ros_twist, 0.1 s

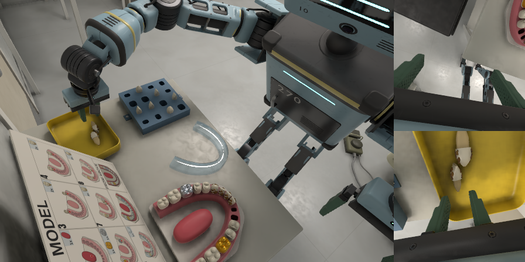R 651 -418 48, 8 -15 -99, 100 0 8, 32. L 462 273 224, 0 0 -100, 0 -100 0, 110. Base. Camera 788 126 644, -48 -38 -79, -73 67 12

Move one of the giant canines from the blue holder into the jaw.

right_twist: {linear: {x: 0.005, y: 0.009, z: 0.070}, angular: {x: 0.00, y: 0.00, z: 0.00}}
right_gripper: {position: 0.032}
left_twist: {linear: {x: 0.000, y: 0.000, z: 0.000}, angular: {x: 0.00, y: 0.00, z: 0.00}}
left_gripper: {position: 0.110}
cmd_vel: {linear: {x: 0.000, y: 0.000}, angular: {z: 0.00}}
